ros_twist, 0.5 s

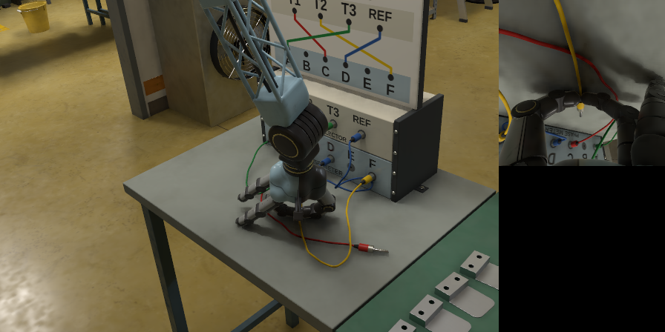R 757 -181 6, 18 32 -93, -76 65 7, 0, tips 0 -15 157, 30 120 161, 0 8 160, -30 122 159. Camera 190 -979 735, 43 74 -52, 83 -55 -10

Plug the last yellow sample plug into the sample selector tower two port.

twist: {linear: {x: 0.001, y: 0.001, z: 0.107}, angular: {x: 0.00, y: 0.00, z: -0.02}}
gripper: {position: 0.000}
thumb: {thumb_x: 0.000, thumb_y: 0.006, thumb_z: -0.003}
index: {index_x: 0.000, index_y: -0.016, index_z: 0.013}
middle: {middle_x: 0.000, middle_y: -0.007, middle_z: -0.004}
ring: {ring_x: 0.000, ring_y: -0.024, ring_z: 0.015}
